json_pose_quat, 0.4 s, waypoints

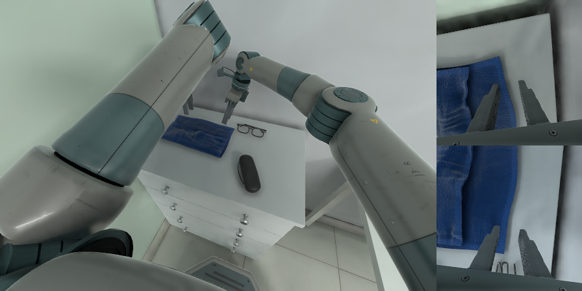R 710 201 888, -3 26 -97, 100 -3 -4, 35. L 715 401 886, -3 -5 -100, 100 -3 -3, 36. Base. Camera 133 30 1352, 64 23 -73, 34 -94 0
{"right": {"position": [0.710, 0.201, 0.888], "rotation": [0.105, -0.715, -0.687, -0.078], "gripper": 0.035}, "left": {"position": [0.715, 0.401, 0.886], "rotation": [0.005, 0.717, 0.696, -0.029], "gripper": 0.036}, "base": [0.000, 0.000, 0.000]}

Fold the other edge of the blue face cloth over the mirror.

{"right": {"position": [0.701, 0.199, 0.856], "rotation": [0.100, -0.712, -0.690, -0.083]}, "left": {"position": [0.703, 0.401, 0.853], "rotation": [0.006, 0.714, 0.700, -0.031]}}
